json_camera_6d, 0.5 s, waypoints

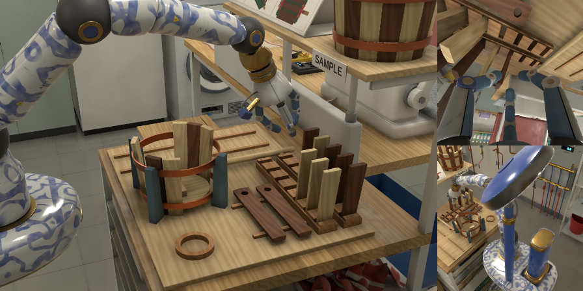R 157 -46 1212, 40 70 59, -27 -52 81, 34, tips 0 -25 147, 21 12 147, -22 12 146. Base. Camera 1565, -2 -90 -44
{"arm": {"position": [0.157, -0.046, 1.212], "rotation": [-0.875, 0.484, 0.025, -0.267, -0.524, 0.809], "gripper": 0.034, "thumb": [0.000, -0.025, 0.147], "index": [0.021, 0.012, 0.147], "middle": [-0.022, 0.012, 0.146]}, "base": [0.000, 0.000, 0.000]}

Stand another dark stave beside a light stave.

{"arm": {"position": [0.207, -0.037, 1.233], "rotation": [-0.840, 0.542, -0.030, -0.352, -0.502, 0.790], "gripper": 0.034, "thumb": [0.000, -0.026, 0.147], "index": [0.021, 0.012, 0.147], "middle": [-0.021, 0.013, 0.146]}, "base": [0.000, 0.000, 0.000]}
